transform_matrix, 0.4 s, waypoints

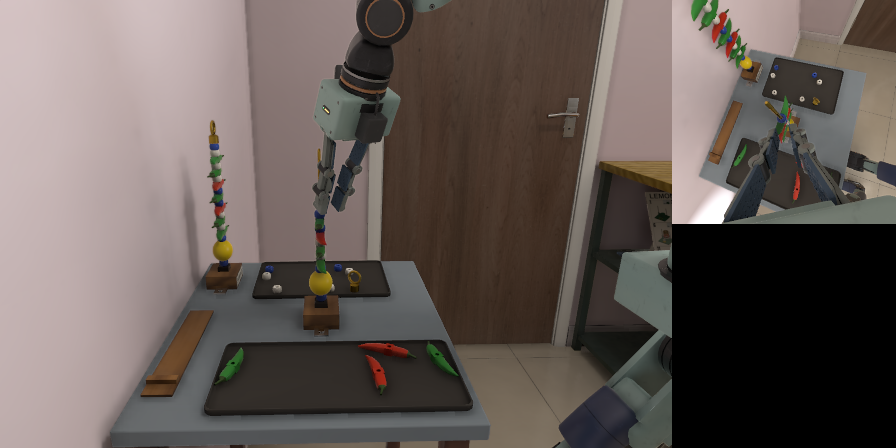R 527 -199 987, 19 -37 -91, -89 -45 0, 20. Camera 598 501 1170, -10 -95 -30, -99 11 0
matrix: 0.406 -0.894 0.190 0.527 -0.814 -0.449 -0.369 -0.199 0.415 -0.005 -0.910 0.987; gripper: 0.020

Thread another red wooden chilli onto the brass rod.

matrix: 0.593 -0.774 0.219 0.491 -0.729 -0.633 -0.262 -0.146 0.342 -0.004 -0.940 0.939
